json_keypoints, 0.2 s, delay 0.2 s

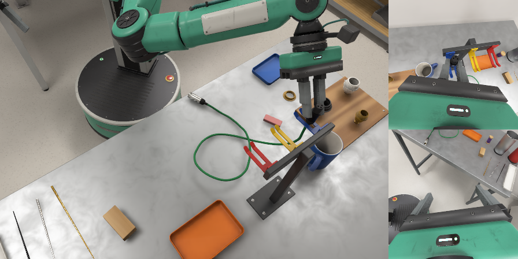R 504 15 221, 16 75 -64, 95 4 29, 110. L 525 794 285, 59 38 -71, 57 -82 3, 17. Camera 953 667 794, -50 -15 -85, -32 95 3
{"right": {"points": [484.6, -75.6, 297.4, 442.1, 12.1, 201.8, 566.3, 17.6, 240.1]}, "left": {"points": [454.3, 748.5, 370.0, 535.8, 778.9, 285.3, 514.6, 809.6, 284.2]}}

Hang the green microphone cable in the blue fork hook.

{"right": {"points": [484.4, -75.8, 297.4, 442.0, 11.9, 201.8, 566.1, 17.4, 240.2]}, "left": {"points": [454.5, 748.6, 366.5, 531.1, 786.1, 281.4, 519.7, 802.5, 280.8]}}
